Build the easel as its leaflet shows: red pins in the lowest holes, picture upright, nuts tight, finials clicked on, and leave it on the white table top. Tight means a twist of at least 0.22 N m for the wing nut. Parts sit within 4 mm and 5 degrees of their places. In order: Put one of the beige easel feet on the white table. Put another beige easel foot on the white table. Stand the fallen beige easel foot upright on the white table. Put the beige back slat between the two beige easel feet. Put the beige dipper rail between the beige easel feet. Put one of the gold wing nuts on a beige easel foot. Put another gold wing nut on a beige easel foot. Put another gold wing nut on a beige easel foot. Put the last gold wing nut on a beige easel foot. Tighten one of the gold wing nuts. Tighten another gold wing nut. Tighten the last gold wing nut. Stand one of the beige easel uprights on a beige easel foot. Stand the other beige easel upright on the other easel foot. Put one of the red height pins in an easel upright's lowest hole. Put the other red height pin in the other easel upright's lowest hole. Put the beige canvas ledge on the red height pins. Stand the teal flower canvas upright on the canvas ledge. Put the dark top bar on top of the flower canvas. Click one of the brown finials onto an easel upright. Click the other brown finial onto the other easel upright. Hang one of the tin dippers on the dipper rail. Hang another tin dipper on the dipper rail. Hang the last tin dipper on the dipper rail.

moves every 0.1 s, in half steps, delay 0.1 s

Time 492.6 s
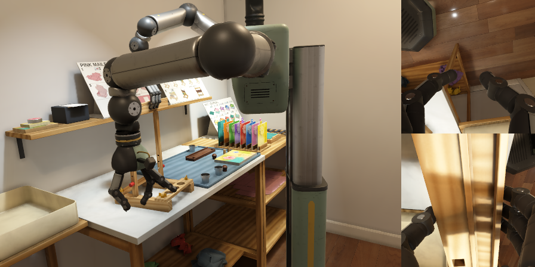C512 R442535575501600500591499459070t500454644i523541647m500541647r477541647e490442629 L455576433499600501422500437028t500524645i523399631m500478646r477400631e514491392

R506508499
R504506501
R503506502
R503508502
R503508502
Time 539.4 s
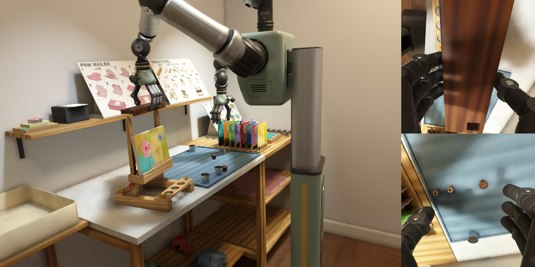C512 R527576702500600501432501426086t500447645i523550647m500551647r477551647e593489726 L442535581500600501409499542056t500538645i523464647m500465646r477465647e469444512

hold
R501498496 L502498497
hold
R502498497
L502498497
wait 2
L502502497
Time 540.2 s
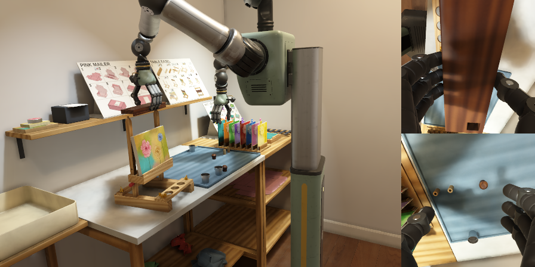C512 R527576701500600501432500426086t500447645i523550647m500551647r477551647e593489726 L442535581500600501409500542056t500538645i523464647m500465646r477465647e469444512

L502508497
L502510497498500499500
L502510497
L502508497
L502508497501500498500
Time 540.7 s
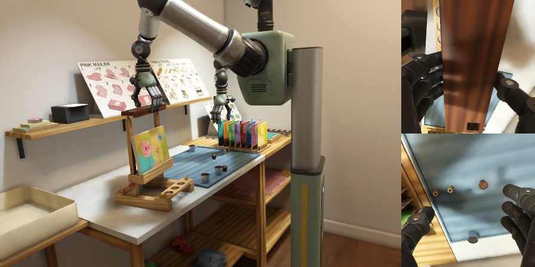C512 R527576701500600501432500426086t500447645i523550647m500551647r477551647e593489726 L442538581501600500409500542056t500538645i523464647m500465646r477465647e468446513

L502510497
L501510498
L501508498
L501508498
L502510497
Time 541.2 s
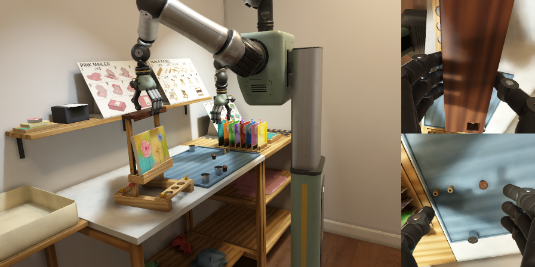C512 R527576701500600501432500426086t500447645i523550647m500551647r477551647e593489726 L442540581501600501409501542056t500538645i523464647m500465646r477465647e467447513

L502510497
L502510497
L502508497
L502508497
hold
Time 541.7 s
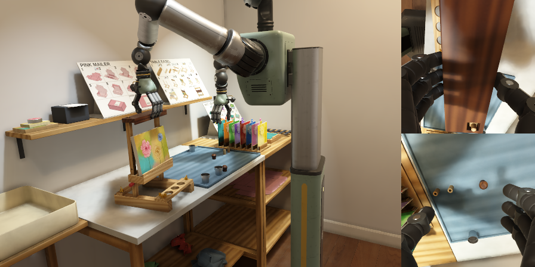C512 R527576701500600501432500426086t500447645i523550647m500551647r477551647e593489726 L442544581501600501409501542056t500538645i523464647m500465646r477465647e466449513

L501500498
hold
hold
L502518497e493502510
L500538497e486514512
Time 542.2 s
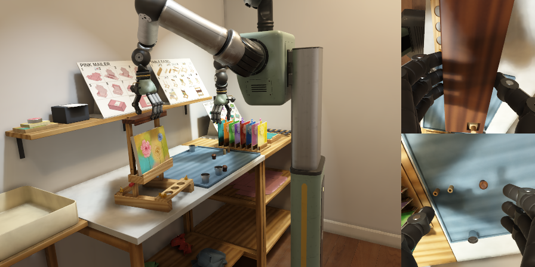C512 R527576701500600501432500426086t500447645i523550647m500551647r477551647e593489726 L442545581501600501409501542056t500538645i523464647m500465646r477465647e466449513

L500546497e480532507
L500546497e478544503
L501536496e483534502
L501522496
L501508498
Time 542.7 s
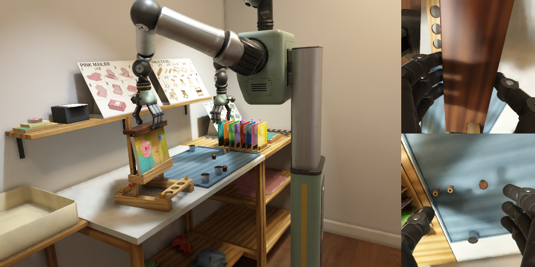C512 R527576701500600501432500426086t500447645i523550647m500551647r477551647e593489726 L442556581502600500409501542056t500538645i523464647m500465646r477465647e462456514

hold
hold
hold
L502498497
hold
Lt500486498i500509499m500509499r500508499
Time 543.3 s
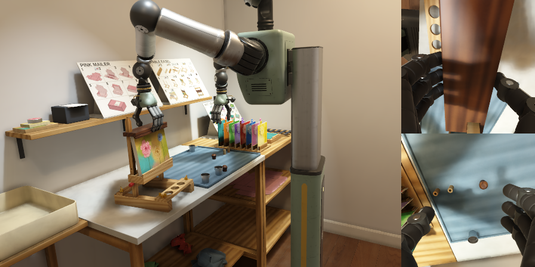C512 R527576701500600501432500426086t500447645i523550647m500551647r477551647e593489726 L442557581501600501409501542056t500538645i523464647m500465646r477465647e461457514

L501498498t500500501i500501500m500501500r500501500
Lt500501500i500499500m500499500r500499500
hold
Lt500500499i500499500m500499500r500499500
Li500499500m500499500r500499500
Lt500504500i500495500m500494500r500494500
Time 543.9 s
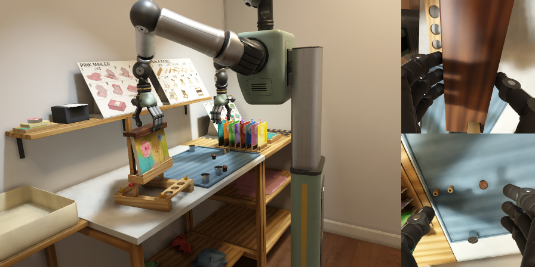C512 R527576701500600501432500426086t500447645i523550647m500551647r477551647e593489726 L442557581501600501409501542061t500541645i523463647m500463647r477463647e461457514

Lt500508500i500491500m500491500r500491500
Lt500509500i500491500m500491500r500490500
Lt500506500r500494500
hold
hold
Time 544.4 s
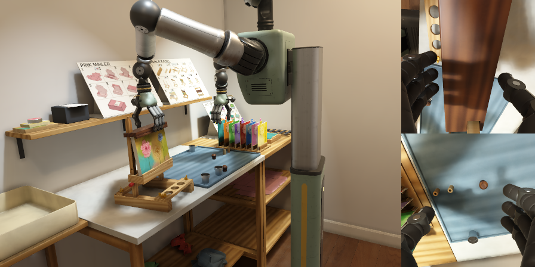C512 R527576701500600501432500426086t500447645i523550647m500551647r477551647e593489726 L442557581501600501409501542078t500549645i523453647m500453647r477453647e461457514

L502486497
L502464497
L516448492
L540448480
L561454469
